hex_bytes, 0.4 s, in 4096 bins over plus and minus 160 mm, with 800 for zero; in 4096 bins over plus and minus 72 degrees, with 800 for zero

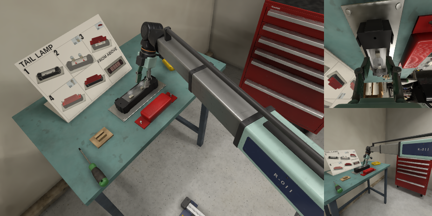R -135 666 688, -28 91 -30, 72 -1 -70, 40. Base. Camera 733, -5 78 62, 100 7 0

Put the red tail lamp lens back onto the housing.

7CE9F36E07F58C27E8638800800800
